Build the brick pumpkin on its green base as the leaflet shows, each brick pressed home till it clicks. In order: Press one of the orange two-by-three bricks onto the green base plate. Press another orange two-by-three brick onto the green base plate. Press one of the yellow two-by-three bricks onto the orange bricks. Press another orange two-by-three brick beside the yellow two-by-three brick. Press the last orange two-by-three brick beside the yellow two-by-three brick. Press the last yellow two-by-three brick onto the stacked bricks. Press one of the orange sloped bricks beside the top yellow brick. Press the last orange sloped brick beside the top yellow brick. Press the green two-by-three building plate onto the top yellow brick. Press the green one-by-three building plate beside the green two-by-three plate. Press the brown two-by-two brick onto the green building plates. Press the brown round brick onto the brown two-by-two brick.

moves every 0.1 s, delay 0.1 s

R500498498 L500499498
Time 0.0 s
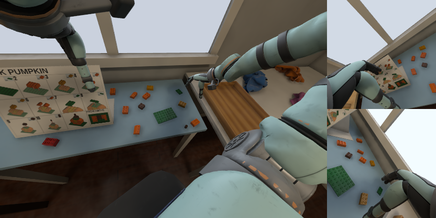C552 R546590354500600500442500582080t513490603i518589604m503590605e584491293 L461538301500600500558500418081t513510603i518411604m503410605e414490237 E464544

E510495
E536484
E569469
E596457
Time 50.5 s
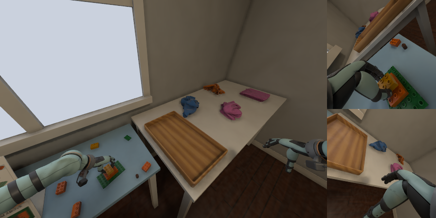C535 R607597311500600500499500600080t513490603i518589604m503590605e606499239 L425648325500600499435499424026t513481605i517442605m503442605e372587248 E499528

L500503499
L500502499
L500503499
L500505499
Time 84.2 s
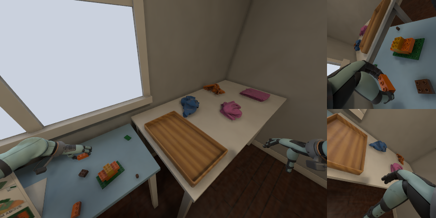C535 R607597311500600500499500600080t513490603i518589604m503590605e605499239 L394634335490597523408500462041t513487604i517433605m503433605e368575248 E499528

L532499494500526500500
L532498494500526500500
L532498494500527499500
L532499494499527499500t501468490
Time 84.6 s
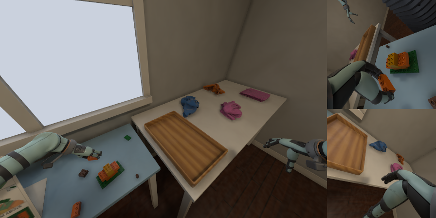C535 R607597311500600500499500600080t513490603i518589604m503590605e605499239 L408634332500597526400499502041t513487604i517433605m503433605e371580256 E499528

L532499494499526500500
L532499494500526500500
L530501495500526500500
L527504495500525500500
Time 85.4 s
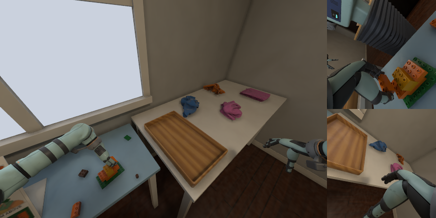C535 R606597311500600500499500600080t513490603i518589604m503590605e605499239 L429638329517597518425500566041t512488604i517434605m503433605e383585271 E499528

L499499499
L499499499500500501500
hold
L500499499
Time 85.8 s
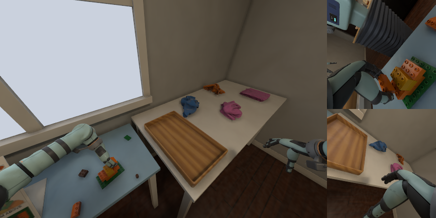C535 R607597311500600500499500600080t513490603i518589604m503590605e605499239 L429638329517597518426500567041t512488604i517434605m503433605e383585272 E499528

L500503499501500501500
L500508499502500501500
L499512499
L499513498
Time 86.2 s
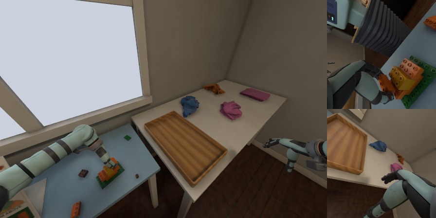C535 R607597311500600500499500600080t513490603i518589604m503590605e605499239 L429641329516597520426498567041t512488604i517434605m503433605e384587271 E499528

L500508498
L499503498
L499502499
L500503499
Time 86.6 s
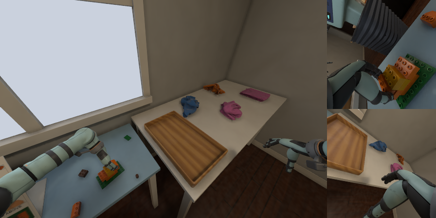C535 R607597311500600500499500600080t513490603i518589604m503590605e605498239 L428645329516597520426499567041t512488604i517434605m503433605e384589270 E499528

L500504499
L500506499
L500507500
L501508500500501501500
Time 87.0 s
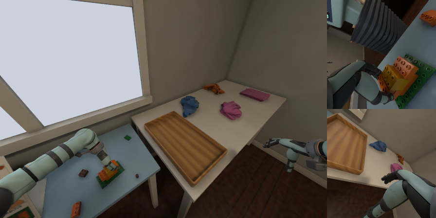C535 R606597311500600500499500600080t513490603i518589604m503590605e605499240 L428646329516597520426498567041t511488604i517434605m503434605e385590271 E499528

L500508500
L500506500
L500503500t504467490
L500500500
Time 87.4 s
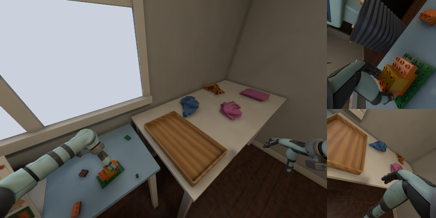C535 R606597311500600500499500600080t513490603i518589604m503590605e605499240 L428647330516597520426498568041t512488604i517434605m503434605e385590272 E499528

L500500499
hold
hold
hold
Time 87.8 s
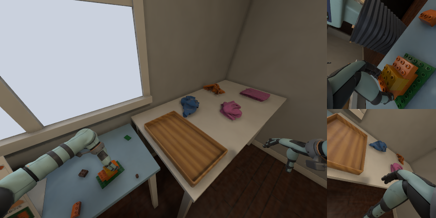C535 R606597311500600500499500600080t513490603i518589604m503590605e605499239 L429646329516597520426498568041t512488604i517434605m503434605e385589271 E499528

L499502500500499501500
L499503500499499502500
L499506500
L499508501
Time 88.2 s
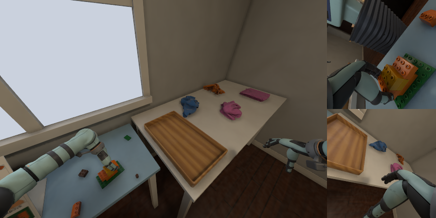C535 R606597311500600500499500600080t513490603i518589604m503590605e605499240 L428647329514597520426497567041t512488604i517434605m503434605e385589272 E499528

L499508500
L499507500
L498503500
L498499499
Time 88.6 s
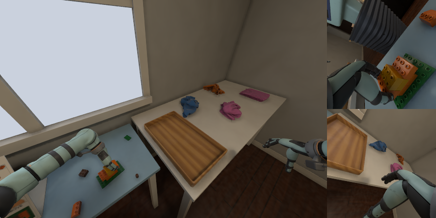C535 R606597311500600500499500600080t513490603i518589604m503590605e605499240 L428647330514597520426497567041t512488604i517434605m503434605e385590272 E499528

L498499499
L499499499
hold
hold
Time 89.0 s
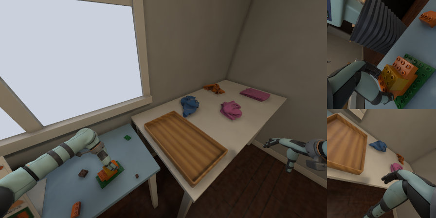C535 R606597311500600500499500600080t513490603i518589604m503590605e605498239 L428646329514597519426497567041t512488604i517434605m503434605e385589271 E499528

Lt502474494i500516497m500509498
Lt500491499i500506499m500503499
Lt500501500i500499500m500499500
Lt500501500i500499500m500499500
Lt500501500i500498500m500498500
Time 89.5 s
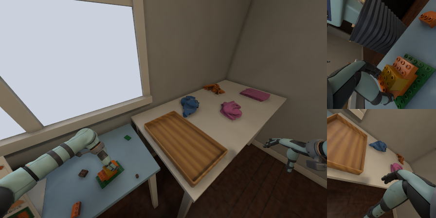C535 R606597311500600500499500600080t513490603i518589604m503590605e605498239 L428646329514597519426497567046t512491604i517432605m503432605e385589271 E499528

Lt500502500i500498500m500498500
L500498500t500506499i500494500m500494500
Lt501511499i500489500m500489500
Lt501510500i501489500m501489500
Li501494500m501494500
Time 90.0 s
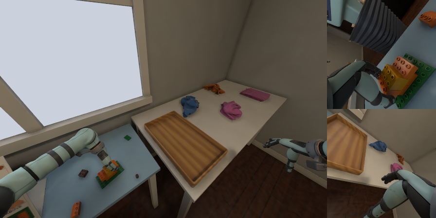C535 R607597311500600500499500600080t513490603i518589604m503590605e605498239 L428646329514597519426497567061t512498604i517424605m503424605e385589271 E499528

Lt500502501
hold
hold
Lt500499500
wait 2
L500498499
L500494499
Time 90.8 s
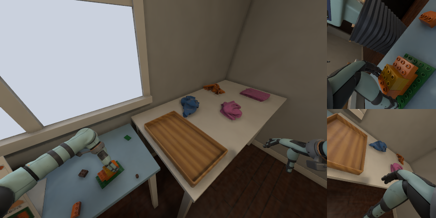C535 R607597311500600500499500600080t513490603i518589604m503590605e605499239 L428646329514597519426497567068t513501605i518420605m504420605e385589271 E499528

L500489499500499500500
L500483499500496500500
L499480498501493499500
L497482493501485498500
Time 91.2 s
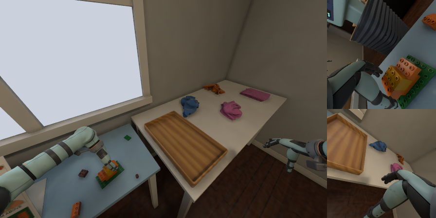C535 R607597311500600500499500600080t513490603i518589604m503590605e605498239 L428641329513597520423497564068t513501605i518420605m504420605e382586269 E499528

L493486487500478498500
L491490483501475497500
L490494482501474497500
L490497481500474497500e481489464
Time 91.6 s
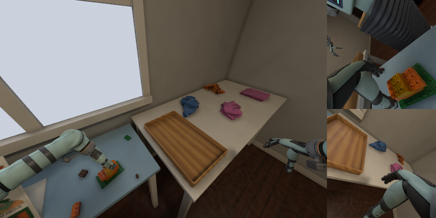C535 R607597311500600500499500600080t513490603i518589604m503590605e605499239 L425636324508596525406499535068t513501605i518420605m504420605e373583255 E499528

L490498481500474497500
L489498481500473497500
L489499481500473497500
L490499481500474497500
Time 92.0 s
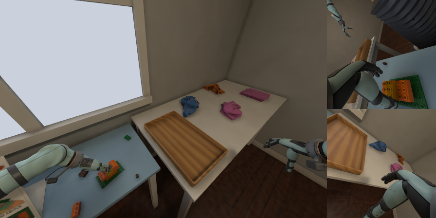C535 R607597311500600500499500600080t513490603i518589604m503590605e605499239 L420635316501596527400503494068t513501605i518420605m504420605e366576240 E499528

L490499481499474496500
L491499483499477496500
L492499486500479497500
L493499487500481498500
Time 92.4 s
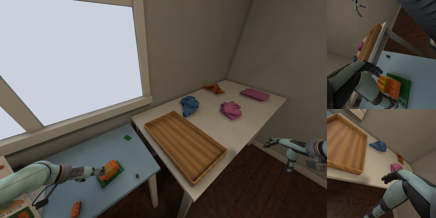C535 R607597311500600500499500600080t513490603i518589604m503590605e605499240 L416636308496597526409507458068t513501605i518420605m504420605e363566230 E499528

L494499487499483498500
L494499488499485498500
L494499490499486498500
L494499490499485498500
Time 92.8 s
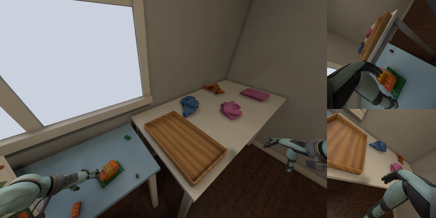C535 R607597311500600500499500600080t513490603i518589604m503590605e605499239 L413636303493597523423510437068t513501605i518420605m504420605e362564223 E499528

L494499488499484498500
L492499485499480497500
L491499483498477496500
L490500483498475496500
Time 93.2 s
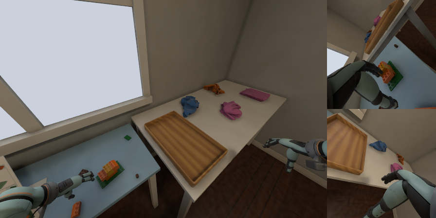C535 R607597311500600500499500600080t513490603i518589604m503590605e605499239 L410636298492598519444511418068t513501605i518420605m504420605e366574208 E499528

L490502483498474496500
L490505483497474496500
L490507484497474496500e527533473
L492511486497474496500
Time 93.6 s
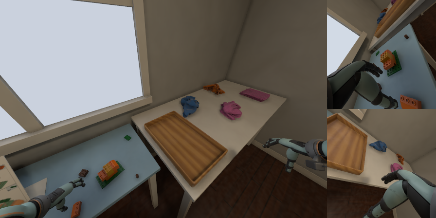C535 R607597311500600500499500600080t513490603i518589604m503590605e605499240 L405638290492599512481510402068t513501605i518420605m504420605e376588194 E499528

L494514489496474496500
L496516493496474496500
L498517497496475495500
L499514499497479496500
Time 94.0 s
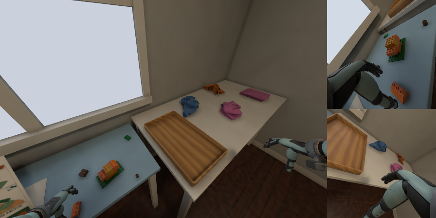C535 R607597311500600500499500600080t513490603i518589604m503590605e605499240 L402645286496600504521505402068t513501605i518420605m504420605e389603191 E499528

L500509499497484497500
L500504499498491499500
hold
hold
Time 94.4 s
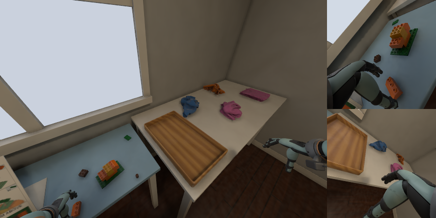C535 R606597311500600500499500600080t513490603i518589604m503590605e605499240 L402648286499600500541500409068t513501605i518420605m504420605e395609192 E499528

L500504501500501500500t500497500i500504500m500503500
L500510502500501499500t500495500i500506500m500505500
L500514501500501499500i500506500m500505500
L500515501t500495500i500506500m500505500
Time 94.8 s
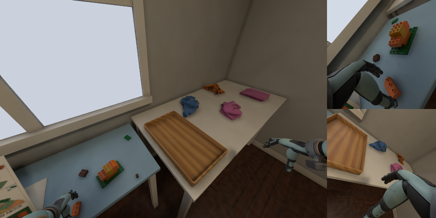C535 R607597311500600500499500600080t513490603i518589604m503590605e605499240 L402652287500600500540500408061t513498605i518425605m504424605e396610193 E499528

L500511500501501500500t500495500i500506500m500505500
L500507499t500495500i500506500m500505500
L500503499t500496500i500505500m500505500
Lt500496500i500505500m500505500
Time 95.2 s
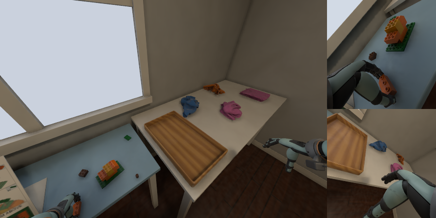C535 R606597311500600500499500600080t513490603i518589604m503590605e605499240 L402657287500600500539500408049t513492605i517432605m504430605e396610192 E499528

Lt500496500i500505500m500505500
Lt500501500i501500500m500505500
L500497499i500499500m500505500
L500494499t501488499i500507499m500502499
